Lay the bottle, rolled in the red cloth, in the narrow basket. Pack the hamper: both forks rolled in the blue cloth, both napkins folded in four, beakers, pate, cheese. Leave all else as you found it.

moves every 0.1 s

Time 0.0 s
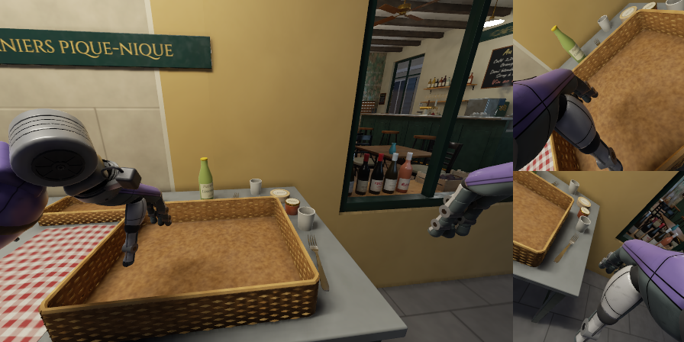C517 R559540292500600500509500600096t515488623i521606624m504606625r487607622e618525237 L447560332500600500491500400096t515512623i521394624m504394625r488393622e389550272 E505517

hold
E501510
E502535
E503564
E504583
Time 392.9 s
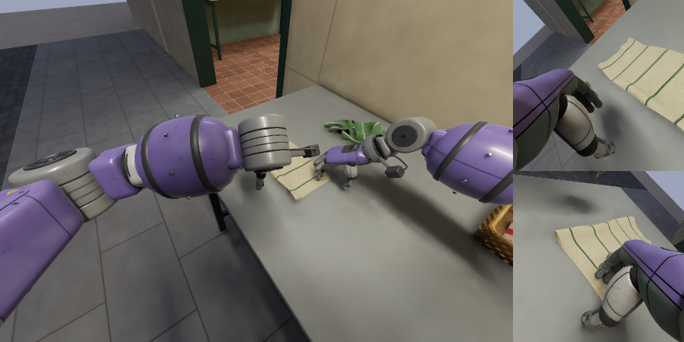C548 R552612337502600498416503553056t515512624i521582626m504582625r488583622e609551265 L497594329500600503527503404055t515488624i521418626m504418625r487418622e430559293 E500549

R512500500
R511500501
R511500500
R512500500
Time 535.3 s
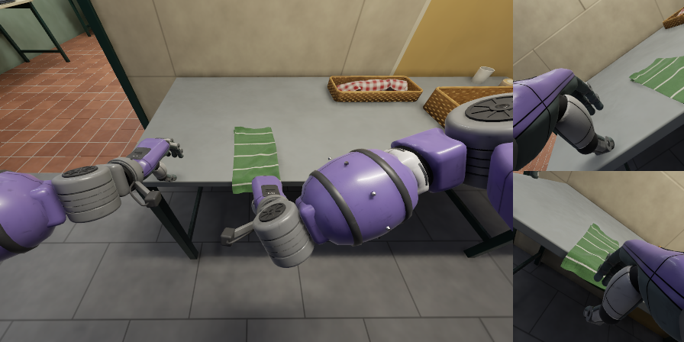C548 R500608316494596527494473596042t515519624i521576625m504577625r488578621e572540296 L446595335509589545489546412046t515484625i521423626m504423625r487423622e378546250 E500549

R506503503511497502500m500501500 L519508490508502498500
R507504503511498502500i500501500 L518508491508502498500
R507504503511498503500 L518508491508502497500
R506504503510497503500e509513493 L518509492508502497500
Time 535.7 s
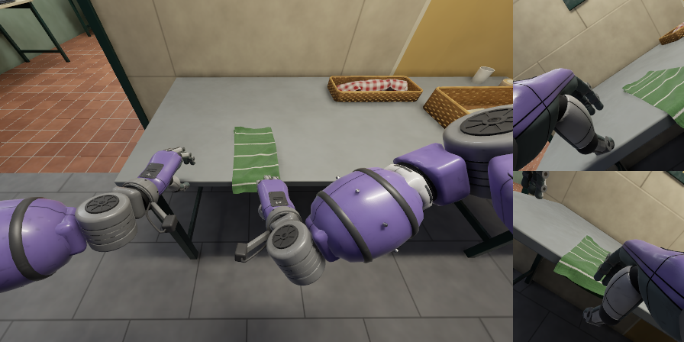C548 R502609318490591540492459591046t515517624i521577625m504578625r488578621e575544294 L453598332512583554488555417046t515484625i521423626m504423625r487423622e380553250 E500549

R506504503511497502500e513518490 L519509492508502498500
R507505503511497502500e514521488 L519510493508502498500
R507505504511497503500e515521487 L518510494508502498500e510517504
R506504504511497503500e514520486 L518511494507502498500e510517505
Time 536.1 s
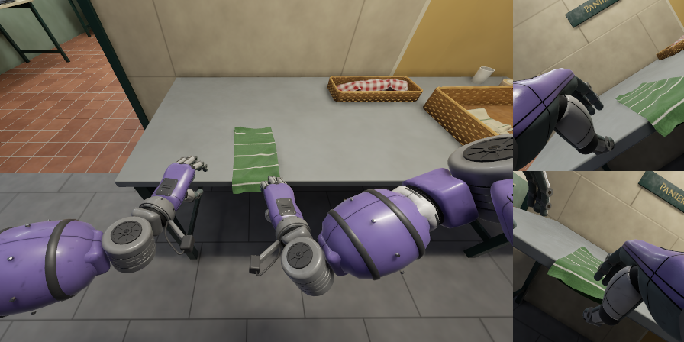C548 R505611320484582555490443582046t515517624i521577625m504578625r488578621e580552290 L462602329518575564488566426046t515484625i521423626m504423625r487423622e384561251 E500549

R506503504511498502500e513519485 L518511494507502498500
R506505503511497502500e513519484 L519512494508502497500
R507505503511497503500e512518484 L518511495508502497500
R507505504511497503500e511517484 L518512496508502498500
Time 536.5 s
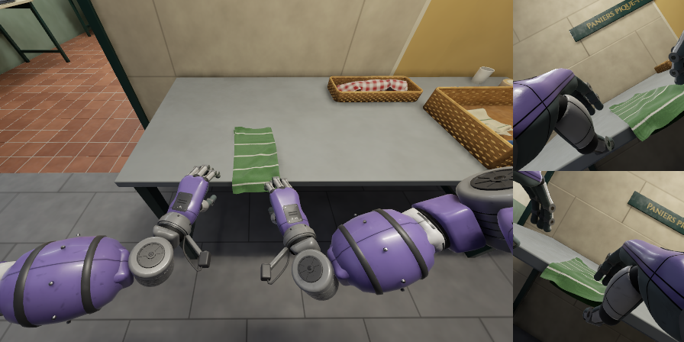C548 R507612322479571567489430571046t515517624i521577625m504578625r488578621e586560283 L470606327522566572489575434046t515484625i521423626m504423625r487423622e389569252 E500549

R506504504511497503500e509515485 L518512497508502498500
R506504504511497502500e506511489 L519513497508502498500
R507504504511497502500 L519513497508502498500
R506504504511497503500 L518513497508502497500
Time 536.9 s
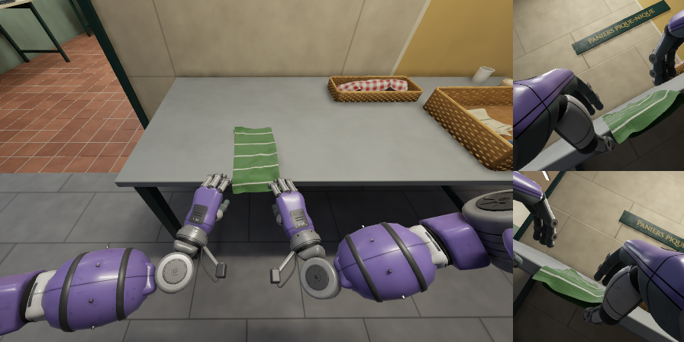C548 R510613324474558577489419558046t515517624i521577625m504578625r488578621e589565278 L479611326526556578489582444046t515484625i521423626m504423625r487423622e396578253 E500549

R505505503510498503500 L517512497507502497500
R503503502506499502500e501507494 L511508498
R502501501502499500500 L504502499501500500500
L500500500
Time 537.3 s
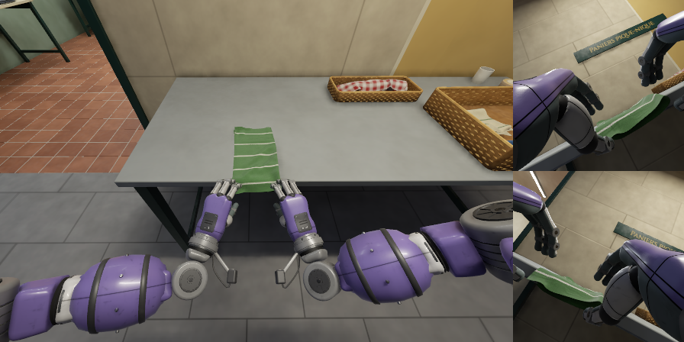C548 R511614325470550581490414550046t515517624i521577625m504578625r488578621e589568276 L483614325529550581490586450046t515484625i521423626m504423625r487423622e401582254 E500549

R500500500500500500500
R499500501t500497500i500503500m500503500r500503500 Lt500502500i500498500m500498500r500498500
R499502504t500492500i500507500m500507500r500507500 L501502504t500507500i500493500m500493500r500493499
R499505507t500493500 L502504508m500493500
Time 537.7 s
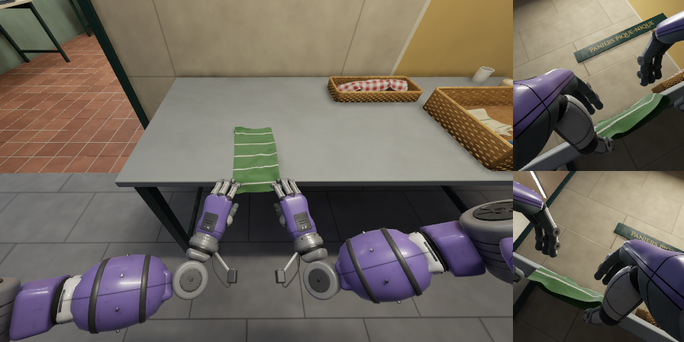C548 R511614325470550581490414549049t515515624i521579625m504579625r488580621e589568276 L483614325529550581490586450048t515485625i521422626m504422625r487421622e401583254 E500549

R499506509 L503506509r500495500
R499505509 L503506509
R500505508 L503505509
R500506508 L503505509
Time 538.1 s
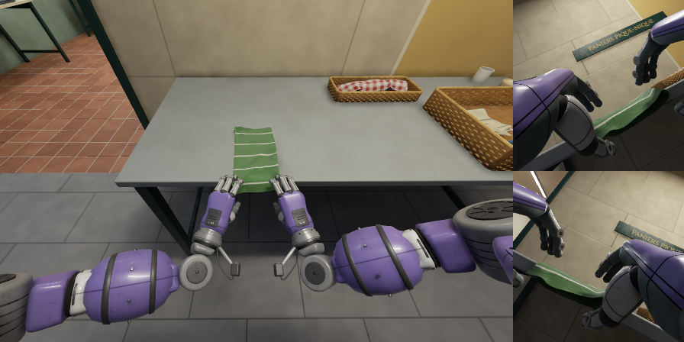C548 R511617330470550581490414549060t515510624i521584625m504584625r488585621e587569277 L485617330529550581490586450059t515490625i521416626m504416625r487415622e404584256 E500549

R499506509 L503505509
R499505509 L503505509
R499503510 L502503510
R500501511e496497505 L501501511
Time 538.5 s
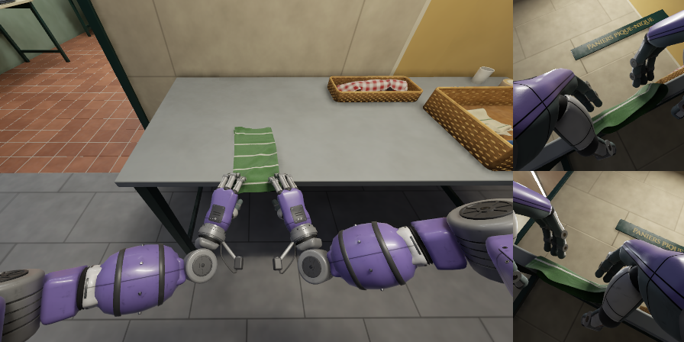C548 R511619333470550581490414549060t515510624i521584625m504585625r488585621e585570278 L486619333529550581490586450059t515491625i521416626m504416625r487415622e406585257 E500549

R500500512e496496506 L500500512
R500500512 L499500512
R500499512 L500500511e503497508
R500499512 L500500511
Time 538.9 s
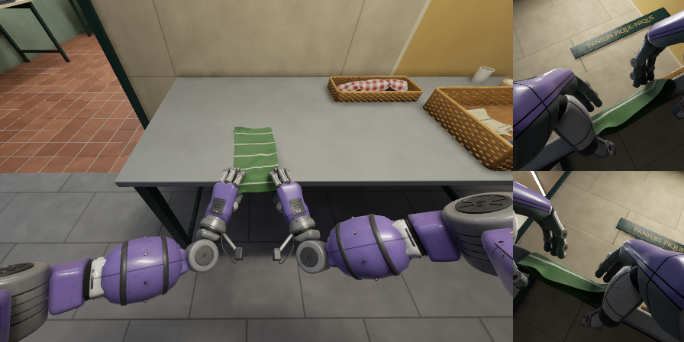C548 R511619339470550581490414549060t515510624i521584625m504585625r488585621e584568280 L486619339529550581490586450059t515491625i521416626m504416625r487415622e407584260 E500549

R500500512 L500500512
R500500510t500504500i500497500m500497500r500497500 L500500511t500497500i500502500m500503500r500503500
R500499505t500505500i500495500m500495500r500495500 L500498505i500501500m500501500r500505500
R501497499t500501500i500499500m500499500 L500497499t500492500i500504500m500502500
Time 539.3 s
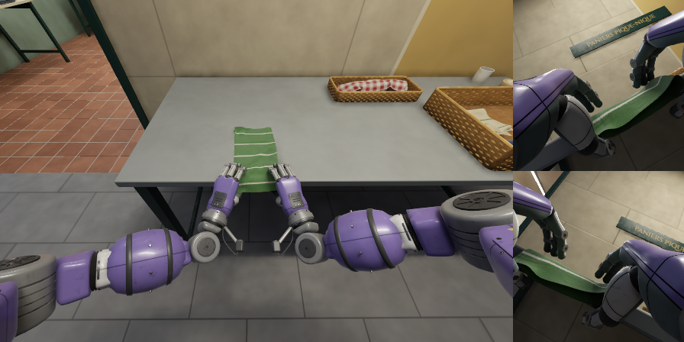C548 R510619343470550581490414550057t515511624i521583625m504583625r488583621e583568280 L486619343529550581490586450057t515489625i521417626m504417625r487417622e409584262 E500549

R501496496t500505500i500498500m500499500r500495500 L499496496t500497500m500503500
R501496495t500501500i500498500m500498500r500498500 L499496495t500496500r500505500
R500497497t500507500i500492500m500492500r500495500 L500497496t500499500i500502500r500502500
R500498498t500504500i500495500m500490500r500495500 L500498498t500496500i500505500m500505500r500505500
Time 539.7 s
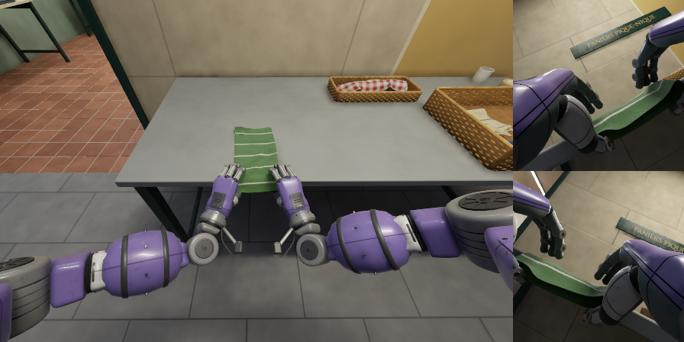C548 R511617341470550581490414550050t515515624i521579625m504580625r488578622e584567280 L486617341529551581490586450049t515484625i521420626m504420625r487422622e407583261 E500549

R500498498t500504500i500495500m500496500 L500498499t500496500i500505500m500505500r500505500
R500498498t500504500i500495500m500496500r500496500 L500498499t500496500i500506500m500505500r500506500
R500498499t500501500i500499500m500501500r500497500 L500498498t500496500i500505500m500505500
R500499499t500504499i500498500m500498500r499495500 Lt500495499i500503499m500502499r500504500
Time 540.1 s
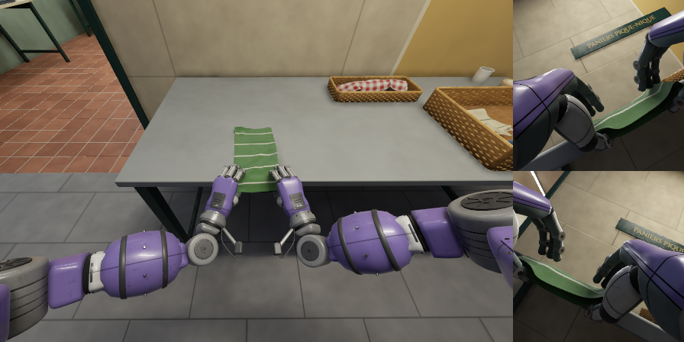C548 R511617340470550581490414550037t515520625i521572625m504572625r488573622e585567280 L486617340529550581490586450039t515480625i521427626m504425625r487428622e407583261 E500549

R500499499t500502500r499499500 L499499499t500498500i500502500m500502500r500501500
R500499499t500504500i500498500m500499500r500497500 L500498499t500496499i500503499r500504500
R500499499t501508498i500495499m500498499r500497500 L500499499t500492498i500506499m500503499r500504500
Rt500499500i500499500m500499500r500502500 Lt500501500i500499500m500501500r500498500
